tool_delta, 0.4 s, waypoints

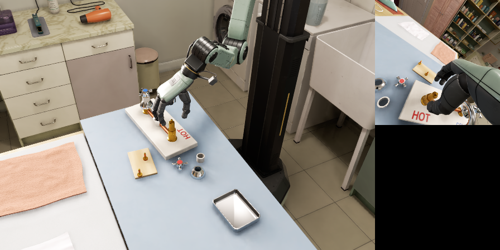R -52 818 1006, 0 100 -1, -93 0 -36, 62, tips 19 15 149, 31 97 150, 8 97 150, -13 48 79. Base. Camera 957, 0 65 76, 100 0 0

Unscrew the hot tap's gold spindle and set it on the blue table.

R488503495500499506500t500500500i500500500m500500500r500500500 B500500500
